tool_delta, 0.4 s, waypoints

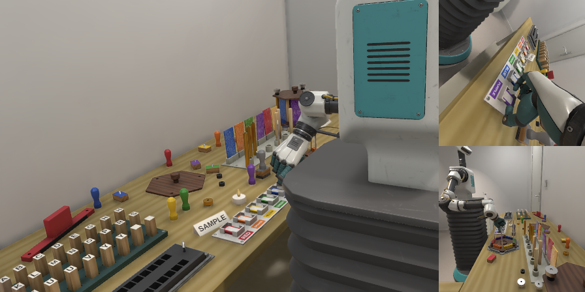R 139 531 1205, -31 93 21, -56 0 -83, 23, tips 16 20 107, 17 73 108, 6 44 71, -10 42 62, -21 40 57. Base. Camera 546, -3 32 95, 99 10 0

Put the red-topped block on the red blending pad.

R490500475500500500499t500500501i500501500m500500502r500500503l500499502 B500500500
